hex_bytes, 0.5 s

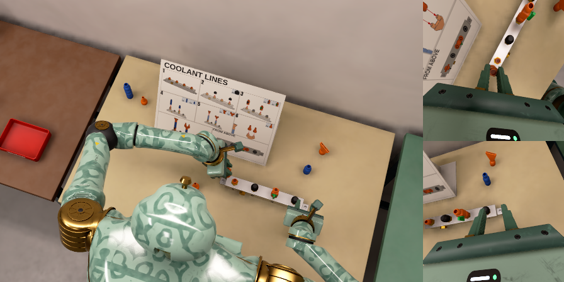R 274 1550 411, 21 72 66, 95 0 -31, 34. L 32 1541 532, 36 93 -2, -5 0 -100, 16. Base. Camera 1663, -1 93 38, 100 1 0

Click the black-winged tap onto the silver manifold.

7F98037FE800800800B158C88C996B800800800FFF800800800
